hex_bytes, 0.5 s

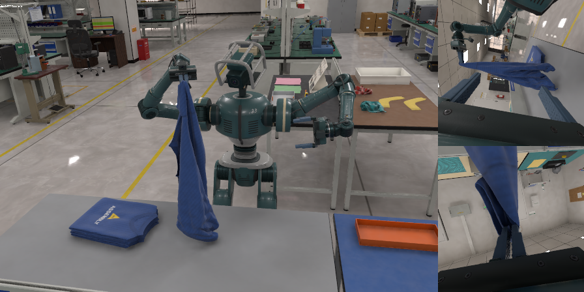R -151 371 1429, 13 22 -97, 99 0 13, 5. L 314 636 1517, -99 11 8, 11 99 -2, 110. Base. Camera 1875, -2 41 91, 100 4 0

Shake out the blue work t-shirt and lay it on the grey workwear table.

30386668885562380FEFE800800800800800800000800800800
